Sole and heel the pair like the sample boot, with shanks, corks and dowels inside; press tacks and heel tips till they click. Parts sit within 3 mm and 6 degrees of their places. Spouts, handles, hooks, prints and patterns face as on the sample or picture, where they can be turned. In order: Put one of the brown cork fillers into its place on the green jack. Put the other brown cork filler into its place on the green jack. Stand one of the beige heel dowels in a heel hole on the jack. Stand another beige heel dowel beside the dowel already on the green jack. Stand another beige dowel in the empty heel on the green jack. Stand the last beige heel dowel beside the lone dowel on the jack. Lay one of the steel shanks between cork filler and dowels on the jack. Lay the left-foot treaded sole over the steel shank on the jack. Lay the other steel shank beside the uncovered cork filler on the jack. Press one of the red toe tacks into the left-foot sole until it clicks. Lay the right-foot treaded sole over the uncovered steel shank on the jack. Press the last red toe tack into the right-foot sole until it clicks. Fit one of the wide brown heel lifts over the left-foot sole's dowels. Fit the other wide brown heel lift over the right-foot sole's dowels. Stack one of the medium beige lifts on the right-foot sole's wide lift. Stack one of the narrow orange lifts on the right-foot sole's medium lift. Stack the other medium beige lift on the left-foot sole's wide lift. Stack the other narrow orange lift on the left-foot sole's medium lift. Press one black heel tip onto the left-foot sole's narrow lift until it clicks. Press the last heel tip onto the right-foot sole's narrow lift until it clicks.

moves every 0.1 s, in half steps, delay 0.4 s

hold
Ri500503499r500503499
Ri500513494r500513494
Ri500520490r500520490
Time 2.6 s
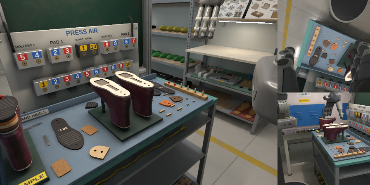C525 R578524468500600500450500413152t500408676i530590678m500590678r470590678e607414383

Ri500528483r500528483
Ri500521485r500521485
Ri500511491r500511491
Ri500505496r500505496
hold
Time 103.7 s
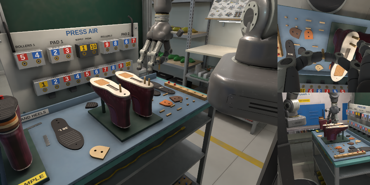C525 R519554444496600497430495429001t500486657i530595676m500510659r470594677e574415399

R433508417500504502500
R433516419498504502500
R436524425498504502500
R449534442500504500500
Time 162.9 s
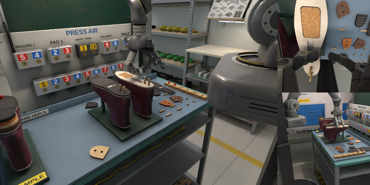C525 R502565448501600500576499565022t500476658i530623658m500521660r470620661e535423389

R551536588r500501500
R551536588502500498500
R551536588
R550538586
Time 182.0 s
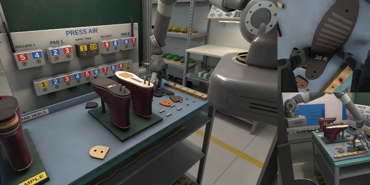C525 R525610511500600500541500591081t500446676i530622660m500550678r470622659e537470444

R499502494t500505500i500499501m500489500r500499501
R501504496500494500500i500498501r500498501
Rt500504500i500498501m500490500r500498501
Rt500505500i500499501m500490500r500499501
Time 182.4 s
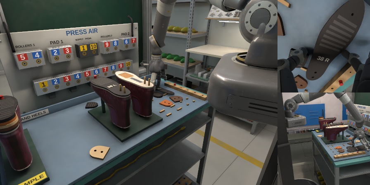C525 R524611510500600499536501593095t500443676i530623658m500561678r470624658e537470444

R501502496498498500500t500505500i500497502r500497502
Rt500505500m500490500r500496503
R501504496t500496500i500504496m500497500r500504497
R501502496500500500500t500496501m500496501
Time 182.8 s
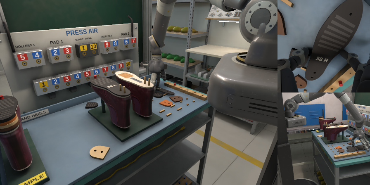C525 R523611509500600500533501594085t500447676i530621660m500556678r470621660e537469444

R502500490505502497500t500495501
R503498484511502496500m500495500
R504496478515502495500t500496500m500496500
R504494478515502495500t500496500
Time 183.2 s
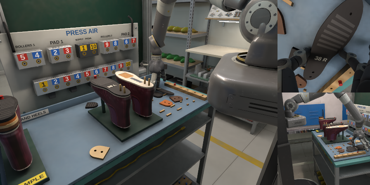C525 R524611509500600499533501594078t500451676i530619661m500552678r470619661e537469444

R506496481511502494500m500498500
R510496484505504495500t500502498m500499500
R513490488500506498500t500509490
R507482497498510500500t500508496i500499501m500494499
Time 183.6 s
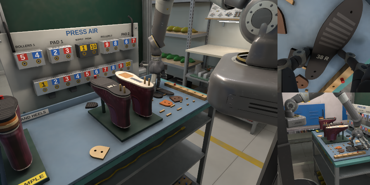C525 R524610507502600507535493594077t500449676i530624657m500549678r470624657e534465440

R506480501496514501500t500514500i500496503m500475494r500496503
R508486502493518503500t500523499i500494505m500458484r500493506
R510494502491522504500t500501495i500501499m500501493r500501499
R510500502491522504500t500495493m500514495
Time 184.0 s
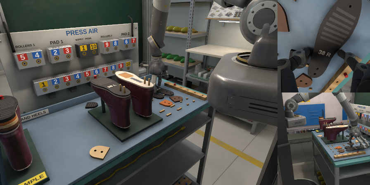C525 R525608504505599512538487592074t500451674i530624657m500548678r470624657e531461436

R510504500493522505500t500496491m500509492
R508504500495522505500t500499491m500505494e519506516
R508506500495518505500t500496500m500506501r500501499e518506514
R508506502495514505500t500495502i500501500
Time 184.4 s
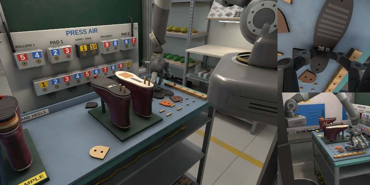C525 R527605504504600507551492586027t500468671i530621660m500519668r470620661e532461436

R504504501
R502502500500502500500m500501501
Rt500500501
hold
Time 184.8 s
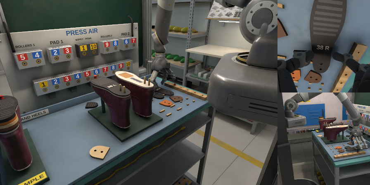C525 R529606504501600501564498577048t500463661i530624657m500535664r470624657e535462439

R498498498t500500499
R495496497502500498500t500499500
R493494496505498495500t500499500
R493500494
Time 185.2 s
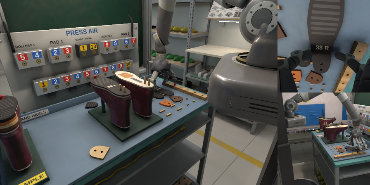C525 R529607504500600500567500574057t500459665i530625657m500539667r470624657e536463440

R496508497503500496500
R500508500
hold
R500500498
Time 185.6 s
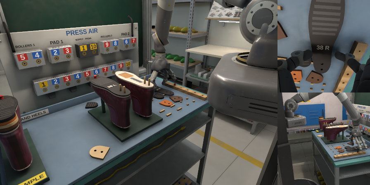C525 R529606504502600502566497575057t500459665i530625657m500539667r470624657e534462438

hold
R500502500
R500514500
R500524500
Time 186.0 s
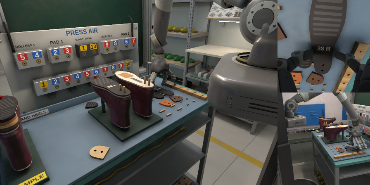C525 R528607503503600503566495575057t500459665i530625657m500539667r470624657e532463437

R500524500
R500518500
R500512498
R500510500
